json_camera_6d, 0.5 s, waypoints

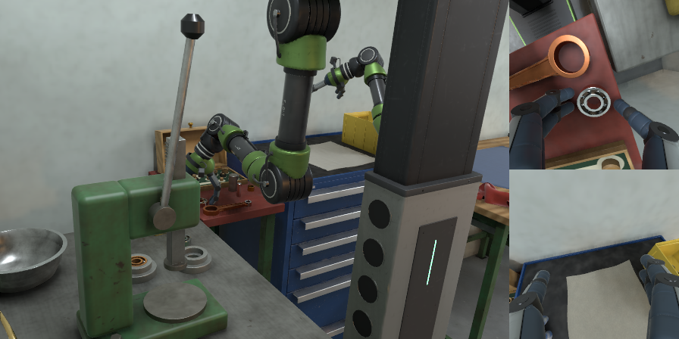R 255 -285 1781, -34 36 87, 91 -8 40, 126, tips 0 -75 146, 12 74 147, -12 74 147. L -168 93 1457, -3 94 33, -100 0 -9, 56, tips 0 37 145, 12 -36 147, -12 -36 147. Base. Camera 1489, 6 -94 -33
{"right": {"position": [0.255, -0.285, 1.781], "rotation": [-0.218, -0.928, 0.301, 0.913, -0.085, 0.399], "gripper": 0.126, "thumb": [0.000, -0.075, 0.146], "index": [0.012, 0.074, 0.147], "middle": [-0.012, 0.074, 0.147]}, "left": {"position": [-0.168, 0.093, 1.457], "rotation": [0.085, 0.329, -0.941, -0.996, -0.001, -0.091], "gripper": 0.056, "thumb": [0.000, 0.037, 0.145], "index": [0.012, -0.036, 0.147], "middle": [-0.012, -0.036, 0.147]}, "base": [0.000, 0.000, 0.000]}

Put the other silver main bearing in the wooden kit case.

{"right": {"position": [0.255, -0.285, 1.781], "rotation": [-0.214, -0.930, 0.300, 0.913, -0.082, 0.399], "gripper": 0.126, "thumb": [0.000, -0.075, 0.146], "index": [0.012, 0.074, 0.147], "middle": [-0.012, 0.074, 0.147]}, "left": {"position": [-0.168, 0.093, 1.457], "rotation": [0.093, 0.331, -0.939, -0.995, 0.001, -0.098], "gripper": 0.040, "thumb": [0.000, 0.028, 0.145], "index": [0.012, -0.027, 0.147], "middle": [-0.012, -0.027, 0.147]}, "base": [0.000, 0.000, 0.000]}
